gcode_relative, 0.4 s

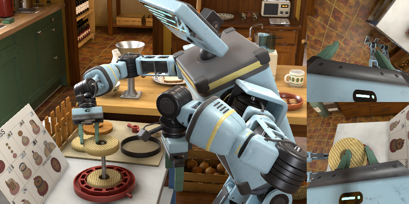R 510 -75 196, 1 72 -69, 100 -5 -3, 43. L 306 411 310, 0 0 -100, 0 -100 0, 110. Base. Camera 546 1473 944, -16 -92 -37, -98 17 0

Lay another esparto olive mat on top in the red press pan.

T1 G91 G1 X-1.1 Y0.2 Z-75.4 A0.0 B0.0 C0.0 S33.9
